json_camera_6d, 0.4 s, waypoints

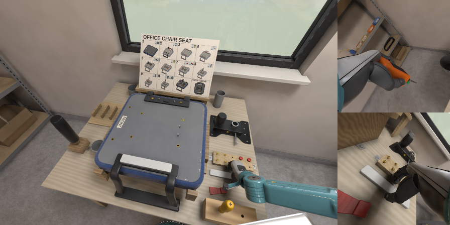R 298 299 703, 1 65 76, 22 -74 64, 39, tips 15 21 124, 24 74 125, 7 75 125. L -668 -48 506, -5 68 73, 83 43 -36, 35, tips 22 -21 124, 23 -71 125, 6 -69 124. Base. Camera 746, 0 -67 -75
{"right": {"position": [0.298, 0.299, 0.703], "rotation": [-0.976, -0.157, 0.149, 0.217, -0.740, 0.636], "gripper": 0.039, "thumb": [0.015, 0.021, 0.124], "index": [0.024, 0.074, 0.125], "middle": [0.007, 0.075, 0.125]}, "left": {"position": [-0.668, -0.048, 0.506], "rotation": [0.560, -0.586, 0.586, 0.827, 0.435, -0.356], "gripper": 0.035, "thumb": [0.022, -0.021, 0.124], "index": [0.023, -0.071, 0.125], "middle": [0.006, -0.069, 0.124]}, "base": [0.000, 0.000, 0.000]}

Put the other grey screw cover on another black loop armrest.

{"right": {"position": [0.298, 0.305, 0.707], "rotation": [-0.977, -0.158, 0.146, 0.215, -0.727, 0.652], "gripper": 0.035, "thumb": [0.015, 0.020, 0.125], "index": [0.024, 0.073, 0.126], "middle": [0.007, 0.073, 0.125]}, "left": {"position": [-0.668, -0.049, 0.504], "rotation": [0.560, -0.586, 0.586, 0.827, 0.435, -0.355], "gripper": 0.020, "thumb": [0.023, -0.062, 0.106], "index": [0.021, -0.047, 0.118], "middle": [0.005, -0.049, 0.115]}, "base": [0.000, 0.000, 0.000]}
